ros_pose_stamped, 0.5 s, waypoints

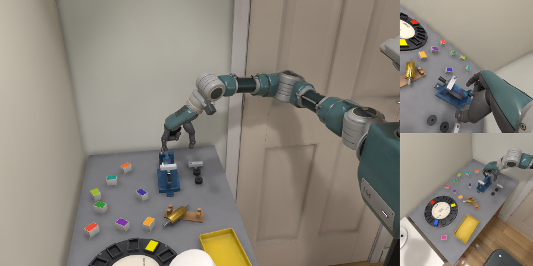R 551 -360 1000, 0 0 -100, 100 2 0, 45, tips 15 6 124, 15 88 126, 7 44 75, -10 40 66, -21 40 59. Base. Camera 618 596 1610, -12 -85 -50, -99 14 1
pose: {position: {x: 0.5509, y: -0.3603, z: 0.9997}, orientation: {x: -0.700, y: -0.714, z: 0.003, w: 0.000}}
gripper: {position: 0.0447}
thumb: {thumb_x: 0.0146, thumb_y: 0.0059, thumb_z: 0.1241}
index: {index_x: 0.0153, index_y: 0.0876, index_z: 0.1255}
middle: {middle_x: 0.0065, middle_y: 0.0436, middle_z: 0.0745}
ring: {ring_x: -0.0102, ring_y: 0.0399, ring_z: 0.0661}
little: {little_x: -0.0212, little_y: 0.0396, little_z: 0.0594}
base: {forward: 0.0000, left: 0.0000, turn_left: 0.000}

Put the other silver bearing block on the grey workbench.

pose: {position: {x: 0.5878, y: -0.3189, z: 0.9667}, orientation: {x: -0.700, y: -0.714, z: 0.002, w: -0.001}}
gripper: {position: 0.0449}
thumb: {thumb_x: 0.0146, thumb_y: 0.0054, thumb_z: 0.1241}
index: {index_x: 0.0154, index_y: 0.0877, index_z: 0.1255}
middle: {middle_x: 0.0065, middle_y: 0.0436, middle_z: 0.0738}
ring: {ring_x: -0.0102, ring_y: 0.0398, ring_z: 0.0660}
little: {little_x: -0.0215, little_y: 0.0396, little_z: 0.0588}
